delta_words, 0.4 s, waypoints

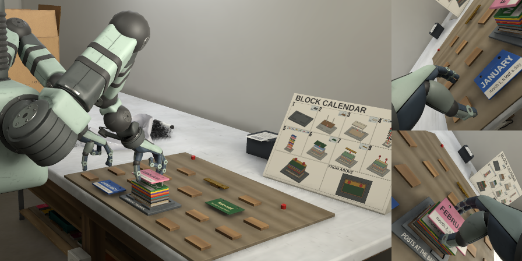R -112 477 1360, 5 100 0, 77 -4 64, 54, tips 13 6 105, 20 73 105, 5 73 105, -8 35 50. L -280 498 1496, 1 100 1, -78 1 -62, 66, tips 13 0 104, 20 -79 105, 5 -79 105, -8 -34 55. Base. Camera 566, 1 25 97, 100 -4 0

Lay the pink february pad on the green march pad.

R left 1 down 15 close 14t499503500i500499500m500497500r500500500 L right 0 cw 1 open 1t500501500i500500500m500500500r500500500
